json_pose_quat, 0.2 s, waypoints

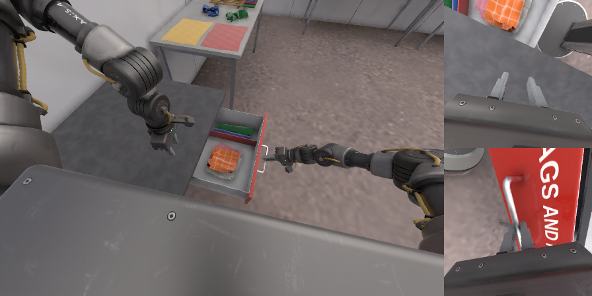R 505 -143 686, 6 77 -64, 4 64 77, 12. L 347 246 932, 0 0 -100, -99 -11 0, 40. Base. Head 12 60. Camera 115 13 1404, 49 10 -87, 21 -98 0
{"right": {"position": [0.505, -0.143, 0.686], "rotation": [0.016, 0.030, 0.905, 0.424], "gripper": 0.012}, "left": {"position": [0.347, 0.246, 0.932], "rotation": [0.000, 0.744, -0.668, -0.002], "gripper": 0.040}, "base": [0.000, 0.000, 0.000], "head": [0.210, 1.048]}

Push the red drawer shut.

{"right": {"position": [0.507, -0.106, 0.686], "rotation": [0.017, 0.028, 0.905, 0.425], "gripper": 0.000}, "left": {"position": [0.347, 0.247, 0.932]}}
